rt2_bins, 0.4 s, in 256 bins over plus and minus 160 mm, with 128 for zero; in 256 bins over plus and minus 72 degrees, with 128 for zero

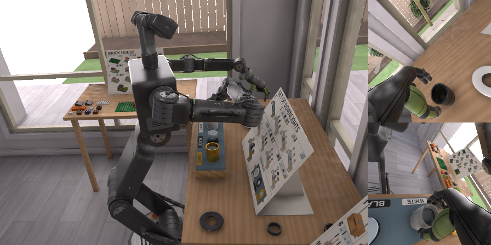R 300 111 945, 0 -1 -100, -59 81 -1, 62, tips 15 8 125, 24 85 125, 6 86 126, -10 40 66, -22 39 60. L 615 265 916, 0 1 -100, -90 43 0, 66, tips 15 -7 125, 24 -88 126, 6 -87 126, -10 -40 66, -22 -39 60. Base. Camera -52 -1200 1752, 13 84 -52, 98 -21 -8

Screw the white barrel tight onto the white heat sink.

0 129 128 129 128 129 211 89 128 128 128 128 128 128 128 128 128 128 128 128 128 128 128 128 128 128 128 128 128 81 128 128 128 128 128 128 128 128 128 128 128 128 128 128 128 128 128 128
